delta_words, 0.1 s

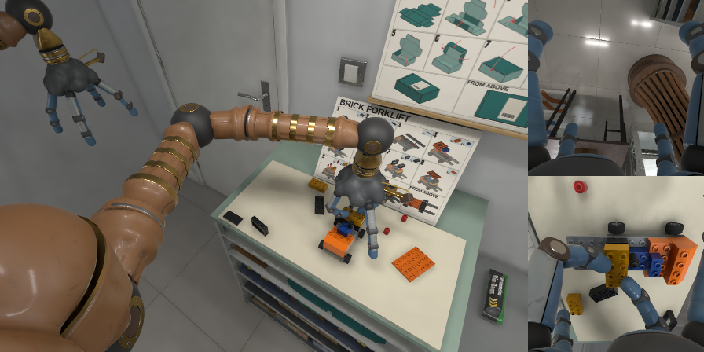R 202 653 461, 0 100 0, -99 0 -15, 25, tips 0 -22 163, 131 0 169, 0 23 163, -131 0 169. L -550 413 689, 0 100 0, 96 0 29, 195, tips 0 110 179, 110 0 179, 0 -110 179, -110 0 179. Base. Camera 748, -6 71 70, 100 9 0

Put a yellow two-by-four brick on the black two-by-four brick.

R left 1 down 3 close 15t500503498i500500500m500496497r500500500 L right 0 B500500500
